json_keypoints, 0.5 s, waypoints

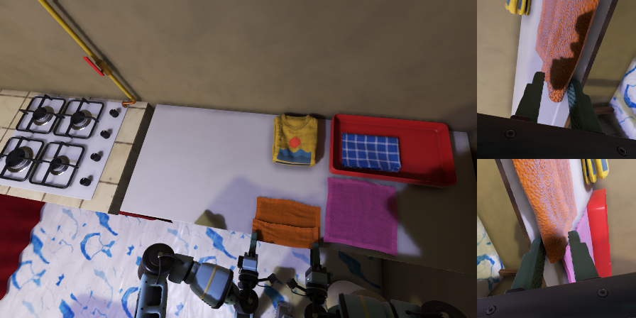R 457 -128 14, 95 0 -31, 31 -1 95, 28. L 460 93 13, 95 -1 -31, -31 0 -95, 29. Base. Camera 450 56 898, 33 15 -93, 15 -98 -11
{"right": {"points": [342.6, -128.2, 51.3, 449.1, -127.6, -9.0, 464.1, -128.2, 36.9]}, "left": {"points": [346.1, 93.6, 50.2, 452.6, 92.9, -10.3, 467.7, 93.0, 35.9]}, "base": [0.0, 0.0, 0.000]}

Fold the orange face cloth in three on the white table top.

{"right": {"points": [343.9, -128.1, 52.6, 452.3, -127.4, -2.0, 463.7, -128.0, 33.1]}, "left": {"points": [346.1, 93.6, 50.6, 454.5, 93.0, -4.1, 465.9, 93.1, 30.6]}}
